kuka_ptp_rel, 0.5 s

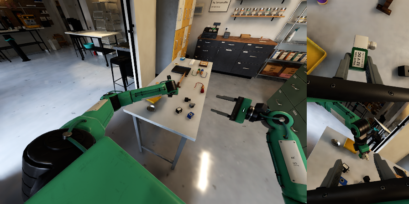R joints 43 19 -30 97 -83 63 -91, 622 16 1078, 8 98 -16, 70 6 71, 64. L joints 58 42 -60 91 28 -78 -109, 759 338 916, 62 27 -74, 46 -89 5, 30. Torso joints 632. Camera 125 50 1430, 60 44 -66, 59 -81 0

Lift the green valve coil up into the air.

R: PTP_REL {A1 6.99, A2 -4.86, A3 -3.73, A4 -10.68, A5 2.29, A6 7.81, A7 -15.06}
L: PTP_REL {A1 -1.64, A2 8.26, A3 4.78, A4 9.02, A5 15.70, A6 12.81, A7 -12.10}
L: GRIP(19.7)
